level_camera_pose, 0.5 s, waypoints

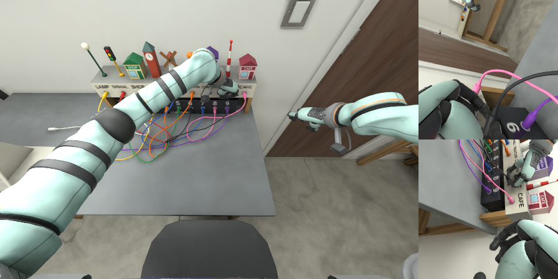R 315 374 311, 30 90 31, -72 0 70, 23, tips 13 15 90, 13 64 91, 5 37 62. L 74 383 463, -3 92 40, -100 0 -8, 3, tips 18 -27 90, 16 -46 92, 6 -38 53. Base. Head 0 46. Camera 502, 0 83 55, 100 0 0
R579594328530590531428500570023t500500500i500500500m500500500 L519596366497592540400500492003t500500500i500500500m500500500 B500500500 E500500

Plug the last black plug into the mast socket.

Ri500501500m500500499 L518596369497592539400500492000t500482490i504517488 E501500
